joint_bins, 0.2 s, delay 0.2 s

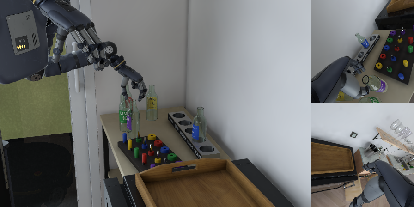R joints -7 133 23 126 101 -51 57, 456 -256 566, 0 0 -100, 100 0 0, 96, tips 15 -12 123, 21 106 124, 4 106 125, -13 107 122, -28 104 102. L joints -34 12 54 119 52 -70 -28, 245 507 186, 0 0 -100, -98 -18 0, 42, tips 15 -18 125, 24 -75 126, 6 -76 126, -10 -40 66, -22 -39 59. Torso joints 898. Base. Camera 939 -1048 819, -33 87 -36, 93 36 0

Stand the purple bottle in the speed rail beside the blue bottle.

128 128 128 128 128 128 128 255 128 128 128 128 128 128 128 128 128 128 128 128 128 128 128 129 128 126 125 127 130 126 69 128 126 128 128 131 128 128 131 128 128 128 128 128 128 128 128 128 128 128
